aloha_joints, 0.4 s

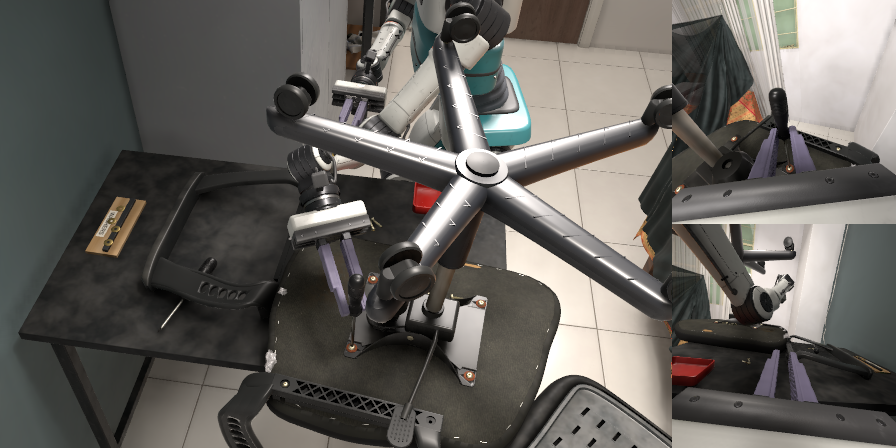R joints 12 22 -69 105 -56 6 -104, 300 183 845, 26 97 0, 97 -26 0, 18. L joints 38 12 51 89 -68 -72 42, 306 770 949, -28 85 -44, 95 31 0, 21. Torso joints 333. Base. Camera 360 1462 1845, -2 -70 -72, -100 1 2
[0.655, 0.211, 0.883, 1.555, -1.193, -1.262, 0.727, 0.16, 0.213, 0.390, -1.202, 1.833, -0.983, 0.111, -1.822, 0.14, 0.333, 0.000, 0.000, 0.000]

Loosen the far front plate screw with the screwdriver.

[0.819, 0.318, 0.847, 1.184, -1.420, -1.439, 1.085, 0.00, 0.224, 0.389, -1.211, 1.831, -0.982, 0.103, -1.815, 0.14, 0.332, 0.000, 0.000, 0.000]
